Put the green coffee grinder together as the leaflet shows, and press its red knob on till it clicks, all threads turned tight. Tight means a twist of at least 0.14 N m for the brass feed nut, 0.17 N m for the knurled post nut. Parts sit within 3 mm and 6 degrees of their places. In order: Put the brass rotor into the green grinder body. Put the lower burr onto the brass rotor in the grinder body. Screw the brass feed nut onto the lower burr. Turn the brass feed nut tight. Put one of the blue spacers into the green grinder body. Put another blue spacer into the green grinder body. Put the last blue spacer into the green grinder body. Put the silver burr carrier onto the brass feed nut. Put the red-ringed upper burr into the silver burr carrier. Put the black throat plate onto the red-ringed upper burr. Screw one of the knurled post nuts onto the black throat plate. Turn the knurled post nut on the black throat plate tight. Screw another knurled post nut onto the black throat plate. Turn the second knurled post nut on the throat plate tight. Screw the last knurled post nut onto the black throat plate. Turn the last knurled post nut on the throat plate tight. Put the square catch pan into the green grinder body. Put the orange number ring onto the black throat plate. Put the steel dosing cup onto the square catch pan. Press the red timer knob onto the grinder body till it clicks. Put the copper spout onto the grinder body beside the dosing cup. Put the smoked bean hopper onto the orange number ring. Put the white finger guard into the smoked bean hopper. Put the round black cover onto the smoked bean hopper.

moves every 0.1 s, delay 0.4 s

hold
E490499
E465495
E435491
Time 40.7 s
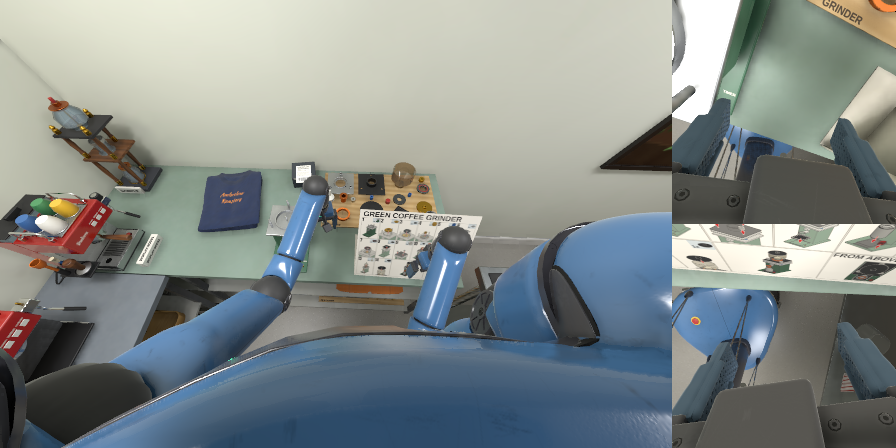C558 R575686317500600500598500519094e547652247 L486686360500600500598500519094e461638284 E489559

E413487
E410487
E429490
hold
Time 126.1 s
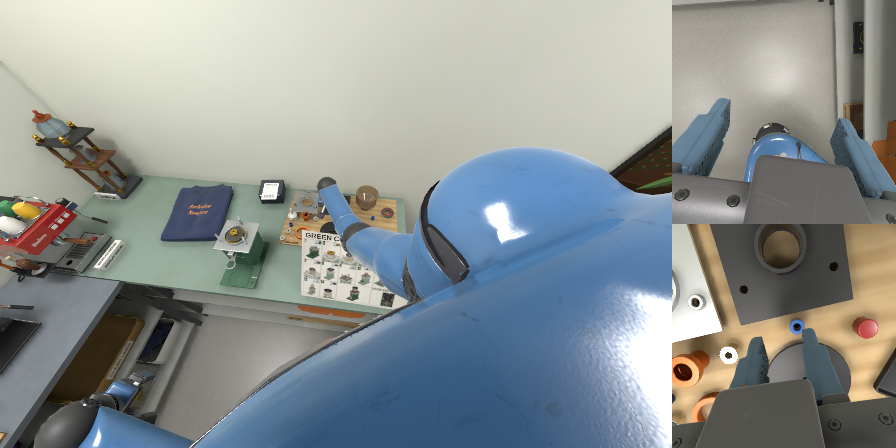C555 R496715421504596527599500484034e517633333 L370682242468594512537501593094e459654207 E462555

hold
hold
R500507499
R501514497501500501500
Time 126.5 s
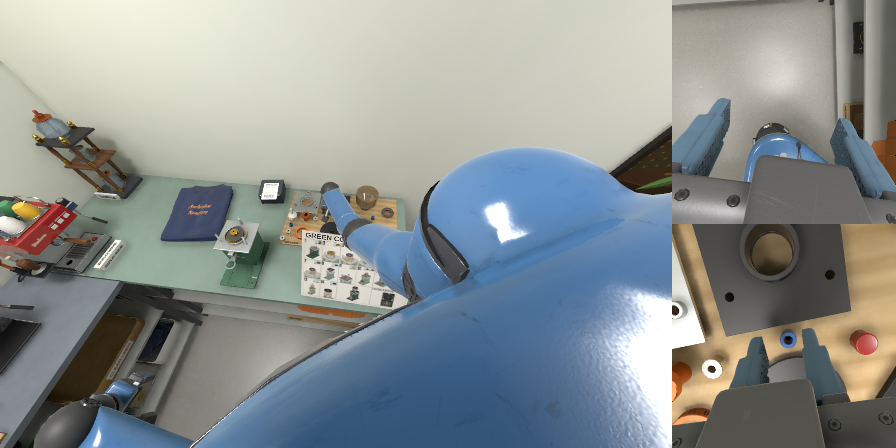C555 R497719421505596527599499485034e517631335 L371682242468594512537501593094e459654207 E462555

R501517497 L500500500
R501517496
R500511498501500500500
R500507498
R501503499
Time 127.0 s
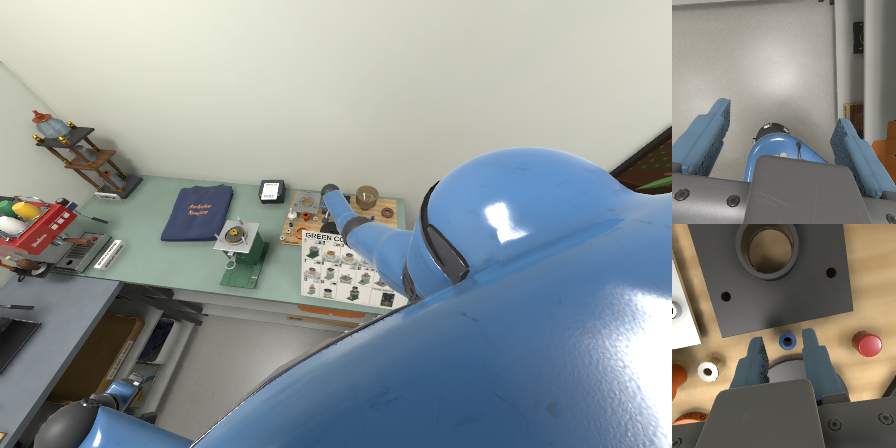C555 R497723420504596528599500485034e516630336 L371682242468594512537501593094e459654207 E462555

hold
hold
R500500500500500500475
hold
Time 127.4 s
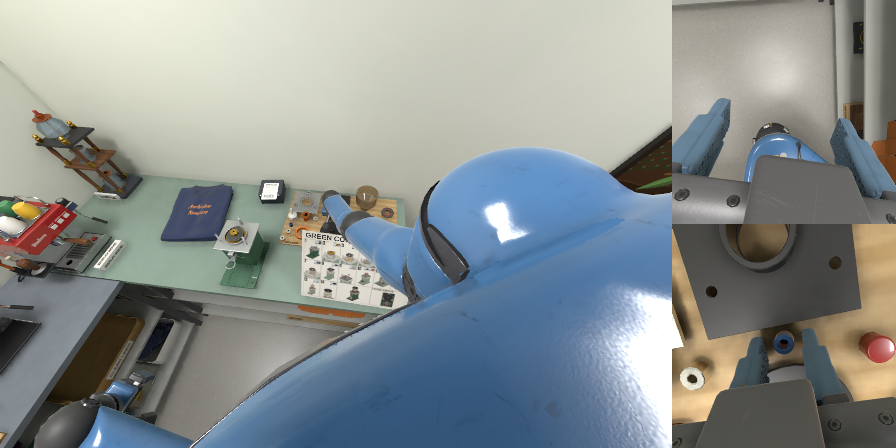C555 R498728419504596529599500485034e516627339 L371682242468594512537501593094e459654207 E462555

hold
hold
hold
hold
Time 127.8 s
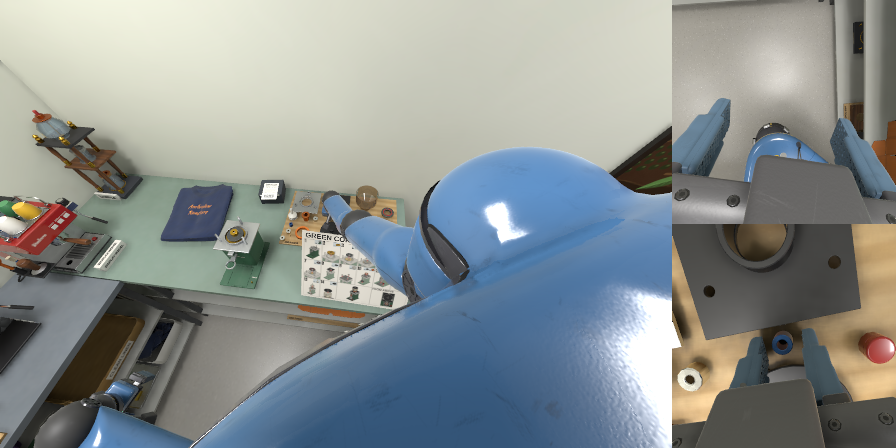C555 R498728419504596529599500485034e515627339 L371682242468594512537501593094e459654207 E462555

R500498500500499500500
R499490502499498500500
R497481502499497500500
R490474499498494500500
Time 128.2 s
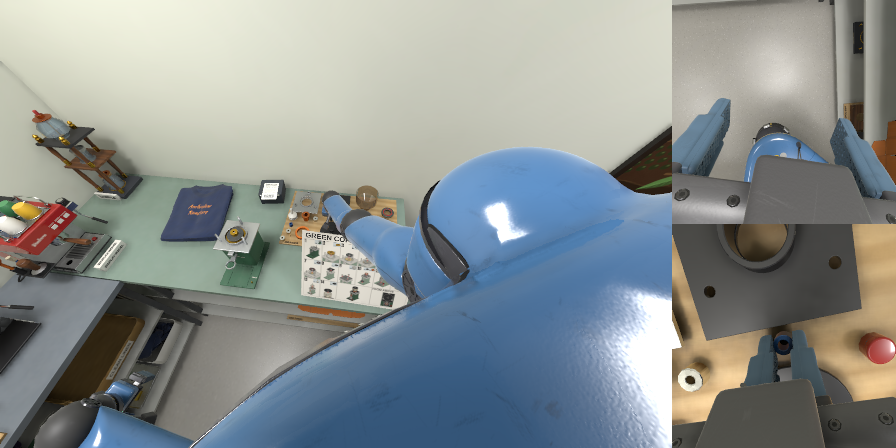C555 R498728419504596529599500485016e516627339 L371682242468594512537501593094e459654207 E462555

R481471494497491499500
R472468488496489499500
R465468481496488500500
R461469477497488500500
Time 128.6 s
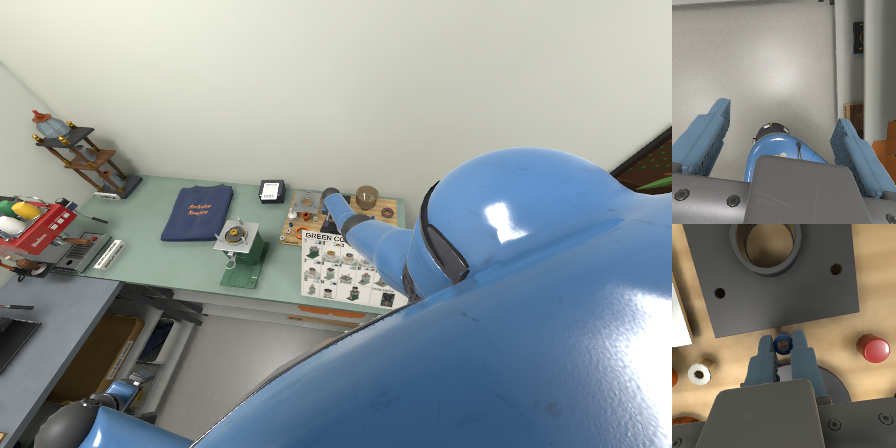C555 R496722420503596528599500489016e517632333 L371682242468594512537501593094e459654207 E462555

R461471475497489500500
R462473474498490500500
R461473473499490501500
R461474472499489501500
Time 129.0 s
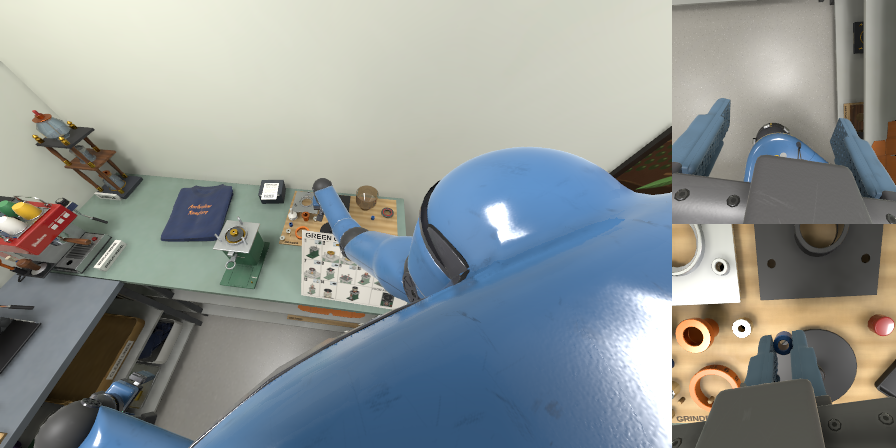C555 R483708413499597523600499506016e514637326 L371682242468594512537501593094e459654207 E462555

R462475472499489501500
R461475471500490501500
R461475470500490501500
R462476470500490501500
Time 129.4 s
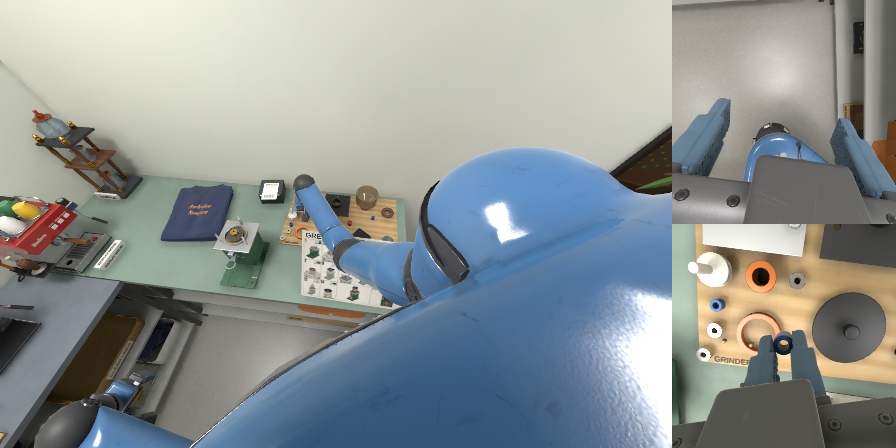C555 R466696401495598521597500522016e509639320 L371682242468594512537501593094e459654207 E462555

R462477470501489501500
R462477470501489501500
R462477470501490501500
R461478469502490502500
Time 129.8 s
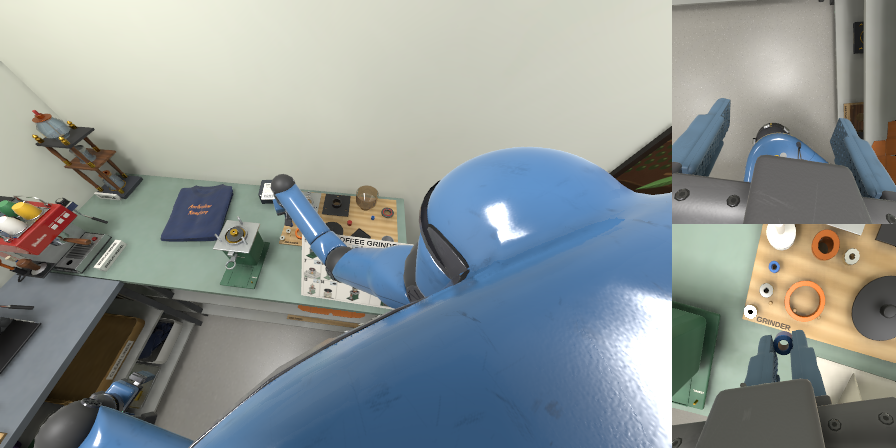C555 R449684388491598520593501538016e503639315 L371682242468594512537501593094e459654207 E462555

R461480468502489502500
R461486468502488501500
R464493471503488501500
R476502481502492501500
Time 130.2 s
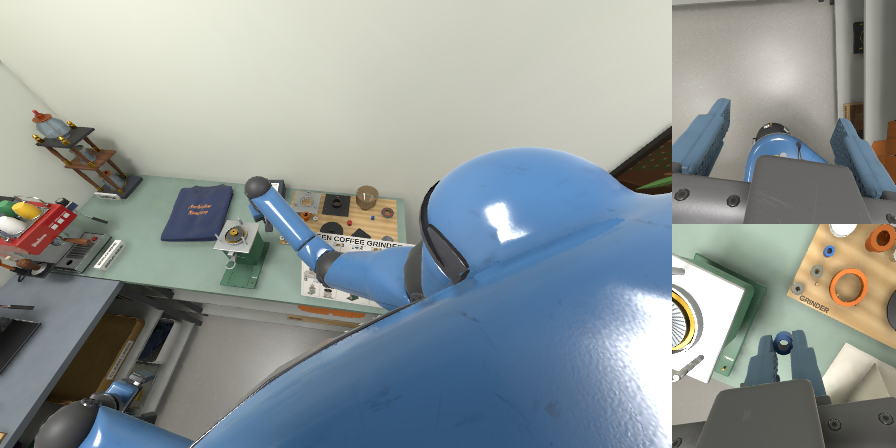C555 R432674375486597520585501552016e496638311 L371682242468594512537501593094e459654207 E462555

R490508492501496501500
R497508498500498501500
R500505500
R500502500500499500500
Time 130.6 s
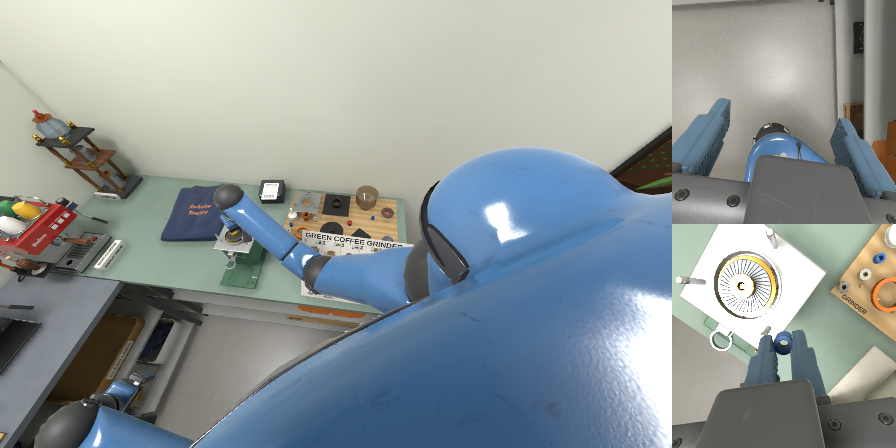C555 R416669361481596521575500566016e490637307 L371682242468594512537501593094e459654207 E462555

R500501499
hold
R500500500
hold
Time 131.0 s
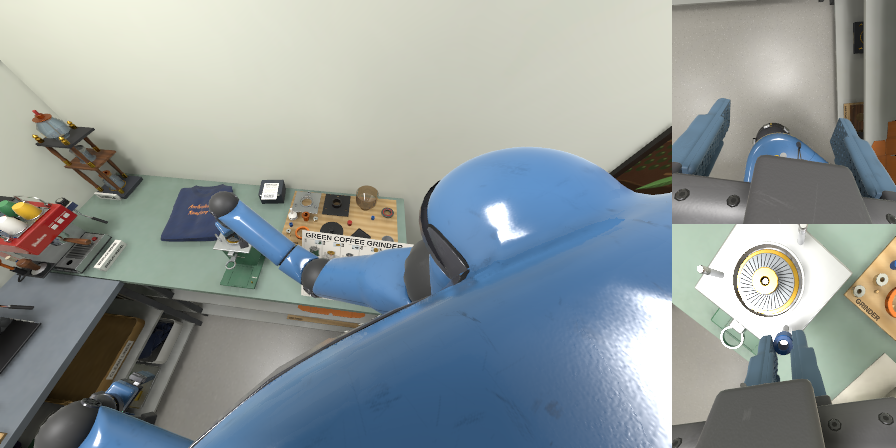C555 R414672360480596521573500568016e491637306 L370682242468594512537501593094e459654207 E462555

hold
hold
hold
R500500500501500500500
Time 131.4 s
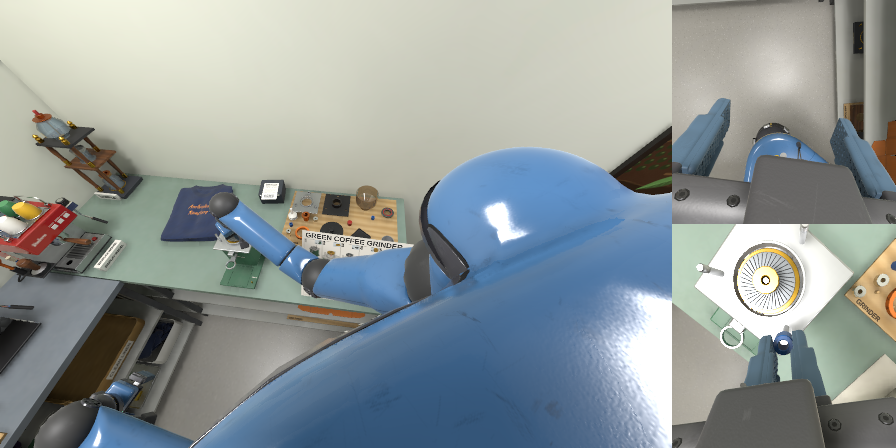C555 R414673360480596521573500569016e491637306 L371682242468594512537501593094e459654207 E462555

R500502499502500499500
R500504499502500498500
R500504500502500497500
R499504500502500498500
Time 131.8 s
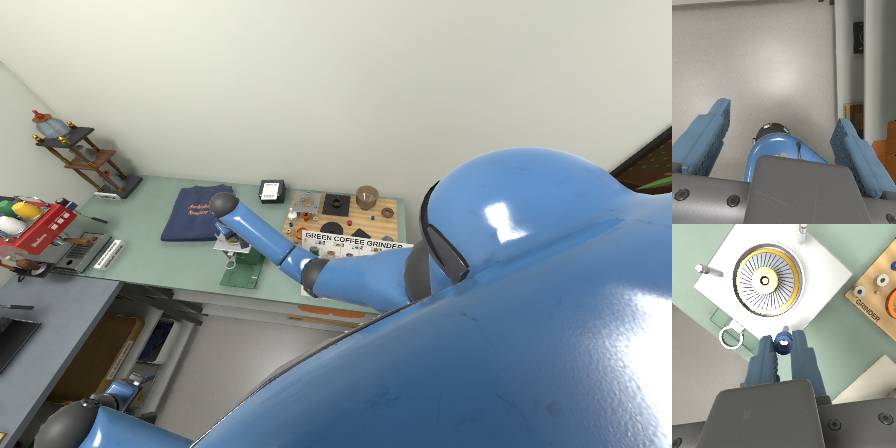C555 R414673360480596521573500569016e491637306 L371682242468594512537501593094e459654207 E462555

R500504499
R500505499
R500505500
R500505500
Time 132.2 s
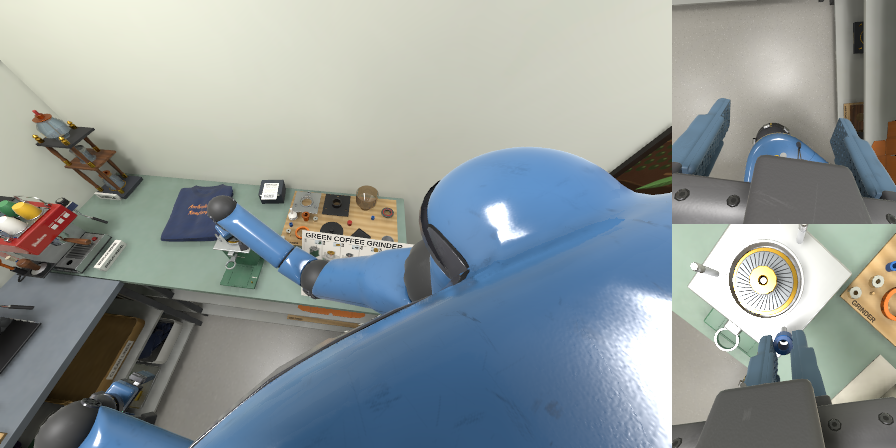C555 R414675360483596524572495569016e490637305 L371682242468594512537501593094e459654207 E462555

R500505499
R499505499
R499505499
R499504499
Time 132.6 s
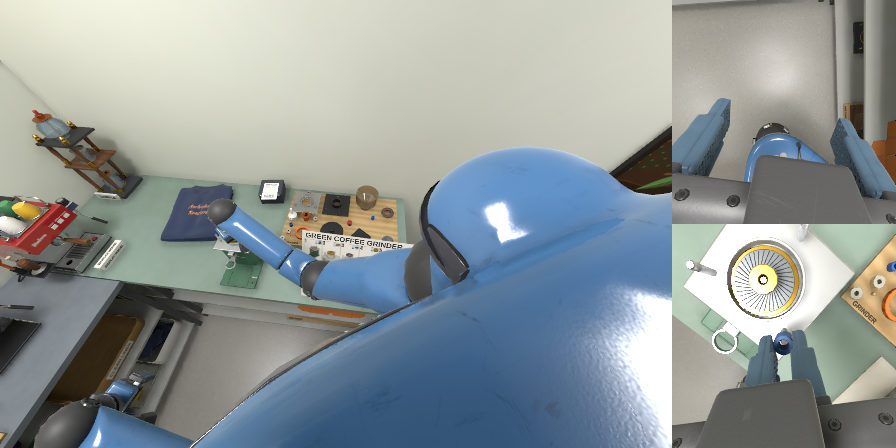C555 R414677360483595525572495569016e490637305 L371682242468594512537501593094e459654207 E462555

R500505499
hold
R499502499
hold
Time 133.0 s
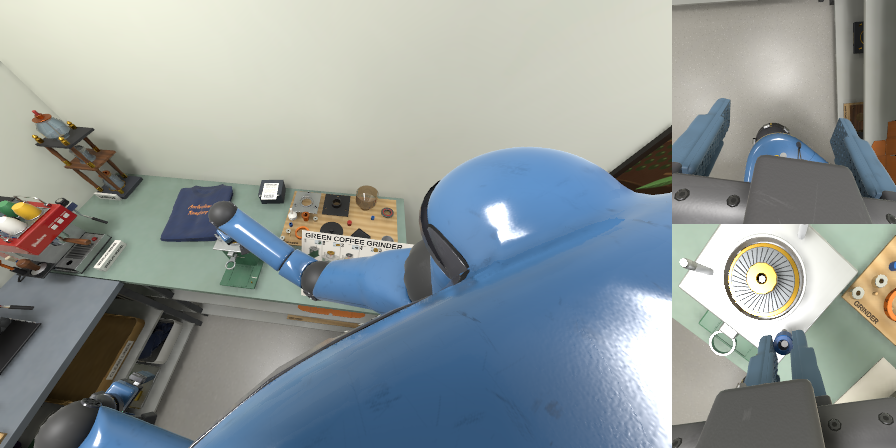C555 R414679360483595525573495569016e490638304 L370682242468594512537501593094e459654207 E462555

hold
R500503500498500502500
R500507500496500504500
R501513501
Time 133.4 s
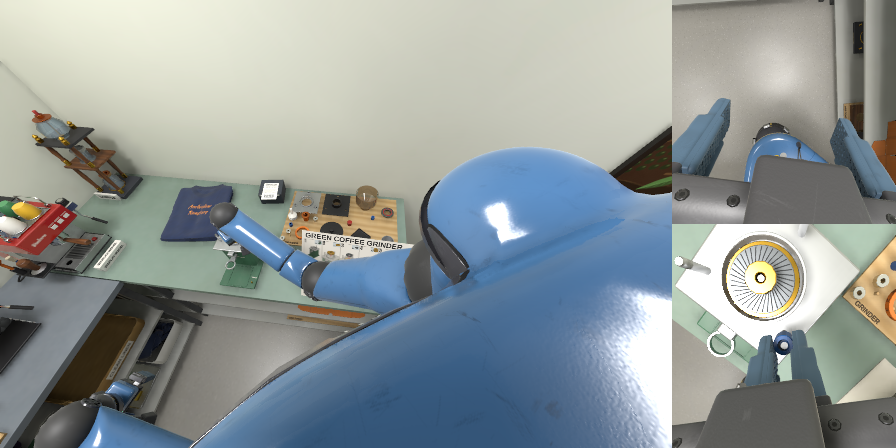C555 R414680360483595525573495569016e491638304 L370682242468594512537501593094e459654207 E462555

R501517500
R500514500
R500508500500500501511
R500504500
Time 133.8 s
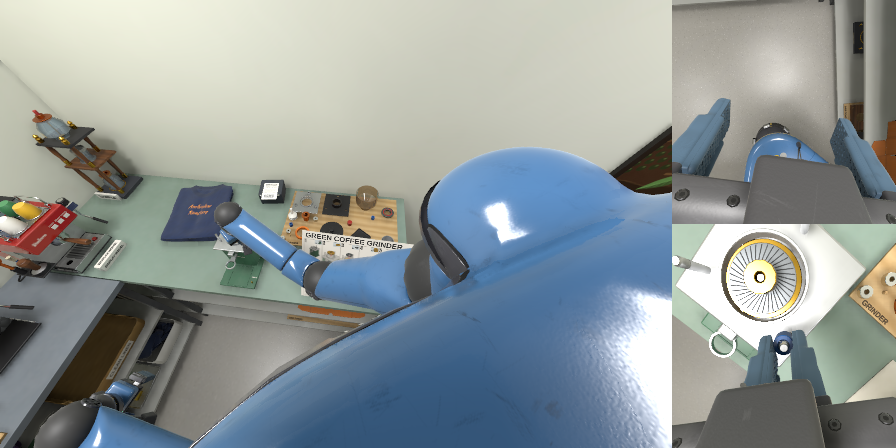C555 R414683360480596521573500569016e492638305 L371682242468594512537501593094e459654207 E462555

R500501500500500500500
hold
hold
hold
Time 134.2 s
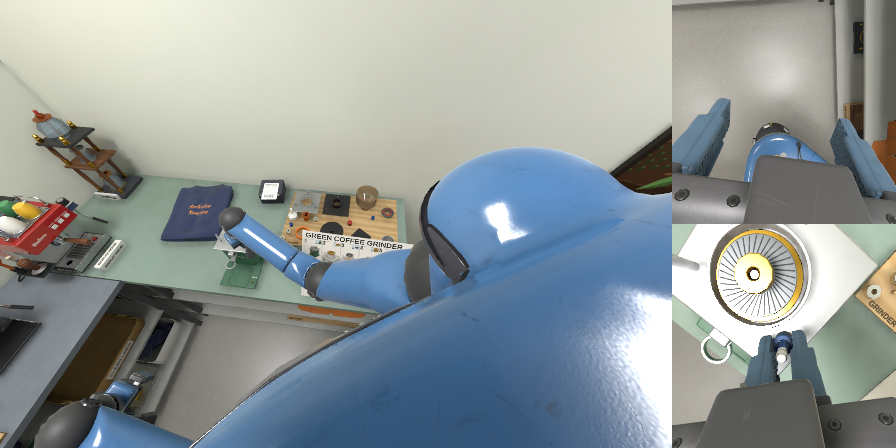C555 R414688360479596521573500569016e493639305 L371682242468594512537501593094e459654207 E462555

hold
hold
R500498500
R500490500
R502481499499499501500
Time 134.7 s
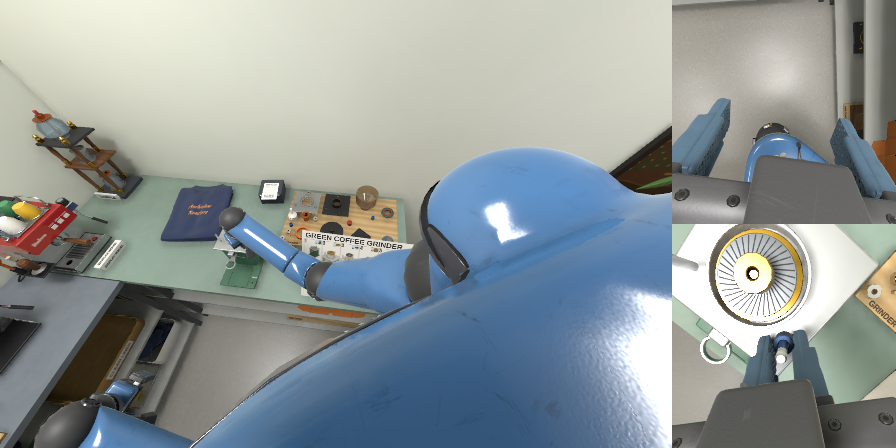C555 R414688360480596521573500569027e493639305 L371682242468594512537501593094e459654207 E462555

R508473495496496505500
R517469492493494508500
R532472494493495508500
R544480498493497506500
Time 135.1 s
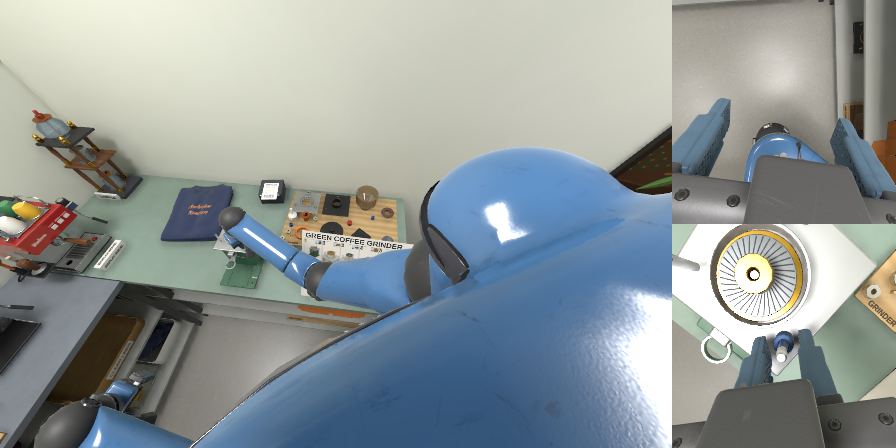C555 R414685360479596521573501569027e493639305 L371682242468594512537501593094e459654207 E462555

R549490506494499503500
R550498514495500501500
R550504519496500500500
R548507521497501499507
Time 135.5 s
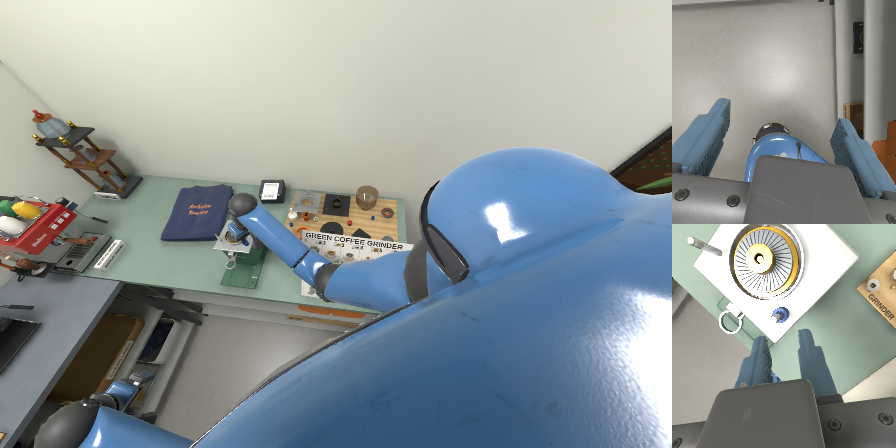C555 R424673358468594511567514573027e504644304 L371682242468594512537500593094e459654207 E462555

R547508522497501499500
R547509523497501499500
R547510524498502499500
R547511524498502498500
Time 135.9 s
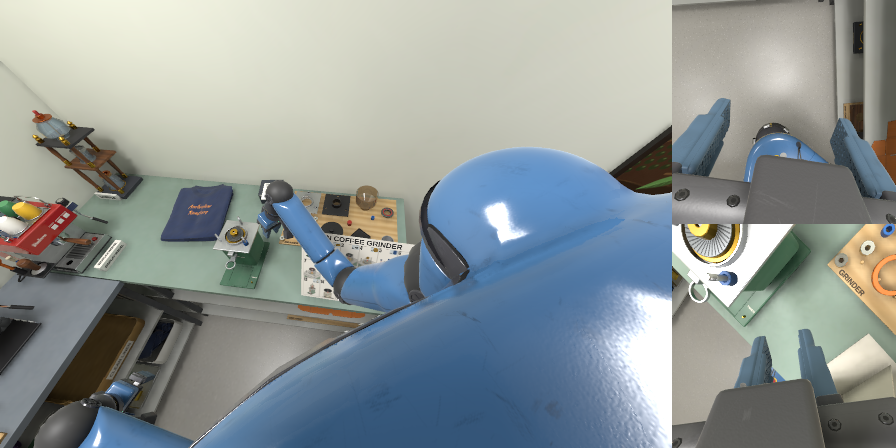C555 R446672364466594504566521572027e514647305 L371682242468594512537500593094e459654207 E462555

R546512524
R545512525499501499500
R545512525499502498500
R545513525499502498500
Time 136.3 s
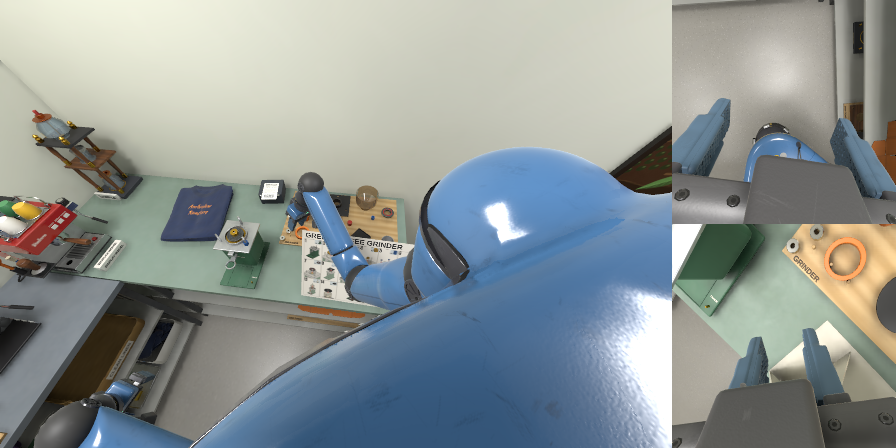C555 R467676375467594501568523570034e521648307 L371682242468594512537500593094e459654207 E462555

R545514525499501498500
R545514525500501498500
R544515525501502498500
R543516525501502498500
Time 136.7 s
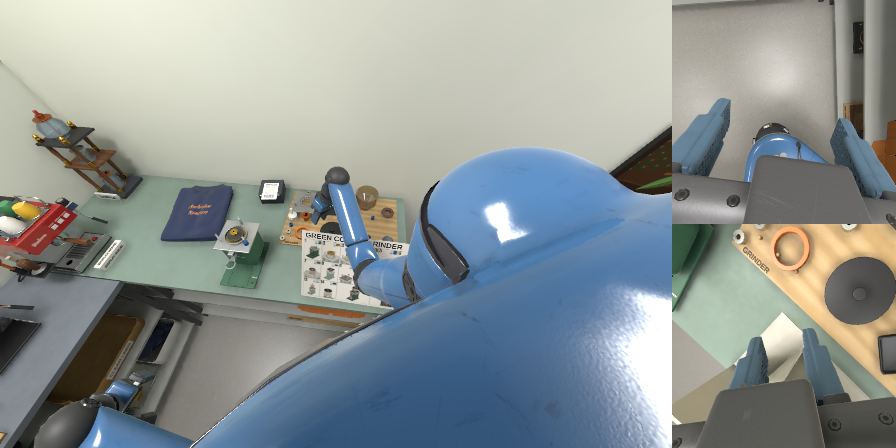C555 R487682386469595499570523568034e527647312 L371682242468594512537500593094e459654207 E462555

R544518524501502498500
R544519525502502498500
R543520525504502499500
R541522525506501499500
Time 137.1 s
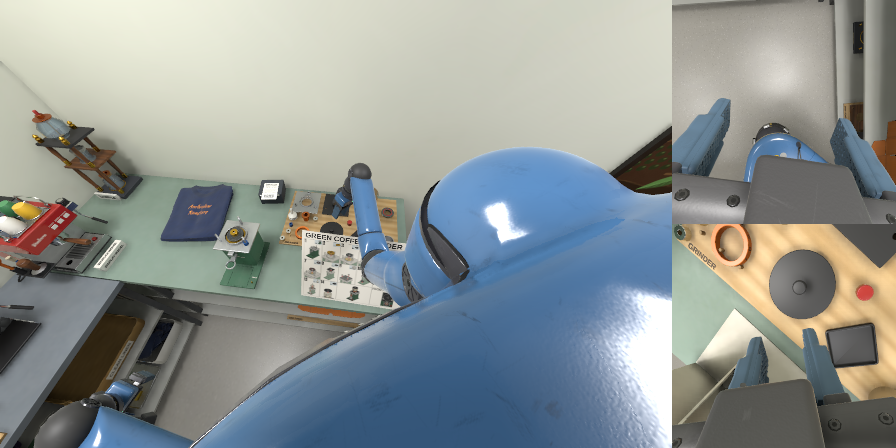C555 R507689397471596500572522566034e532644320 L371682242468594512537501593094e459654207 E462555

R540525524508501499500
R538528524509502499500
R532532523511502499500
R526533520512501500500
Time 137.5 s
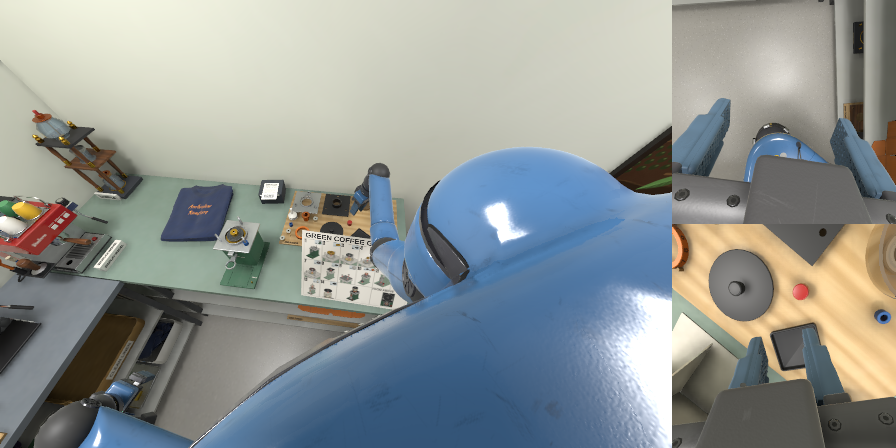C555 R526698408472596504574519565034e539639327 L371682242468594512537501593094e459654207 E462555

R516527513509500500500
R506518507506500500500
R501510503
R500504501
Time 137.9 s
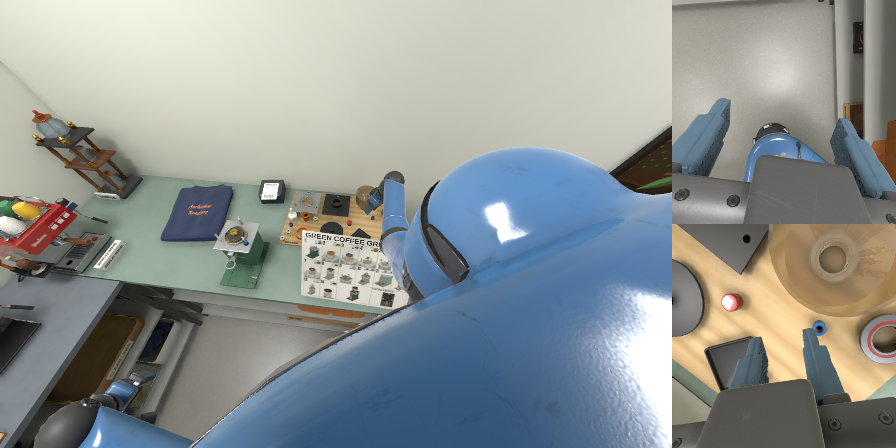C555 R542711419473594518575509566034e546635333 L371682242468594512537501593094e459654207 E462555

R500500500501500500500
R499500500
hold
hold
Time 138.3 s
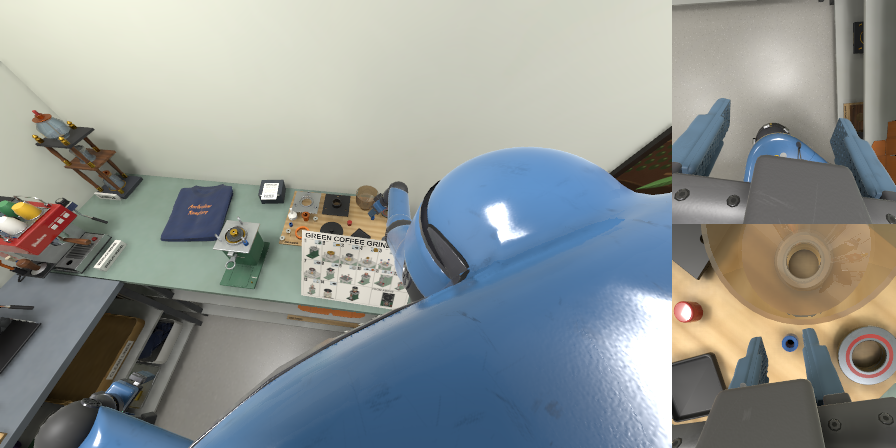C555 R545718422472593525575505566034e547632335 L371682242468594512537501593094e459654207 E462555

R501506501501500500500
R501513501503500500500
R500516500503500499500
R500516501503500499500
